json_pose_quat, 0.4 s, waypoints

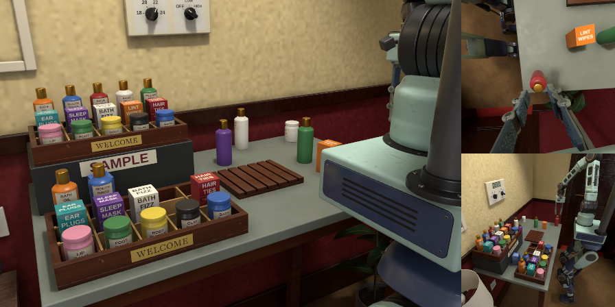R 278 -253 968, 0 0 -100, 98 19 0, 38. Base. Camera -311 536 1192, 83 -45 -33, -48 -88 -2
{"arm": {"position": [0.278, -0.253, 0.968], "rotation": [0.002, 0.635, 0.773, -0.001], "gripper": 0.038}, "base": [0.000, 0.000, 0.000]}

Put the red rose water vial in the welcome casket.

{"arm": {"position": [0.279, -0.251, 0.932], "rotation": [0.002, 0.631, 0.775, -0.001]}}
